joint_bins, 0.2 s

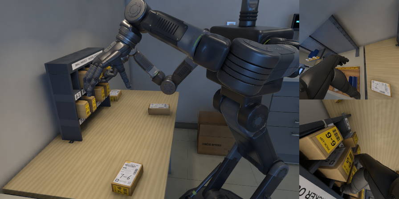R joints 25 24 30 102 35 -88 156, 541 -492 1101, 100 6 0, 0 -1 -100, 71, tips 15 4 125, 23 90 125, 6 90 125, -10 43 56, -22 42 51. L joints 96 27 -74 88 -118 90 -123, 566 94 1203, 0 0 -100, -100 0 0, 96, tips 15 12 123, 21 -106 124, 4 -106 125, -13 -107 122, -28 -104 102. Torso joints 383. Base. Camera 641 686 1412, -30 -87 -40, -94 33 -3

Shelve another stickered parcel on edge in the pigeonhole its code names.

128 128 128 128 128 128 128 151 128 115 129 128 135 128 128 134 129 128 128 128 128 128 128 128 128 128 128 128 128 128 255 128 128 128 128 128 128 128 128 128 128 128 128 128 128 128 128 128 128 128
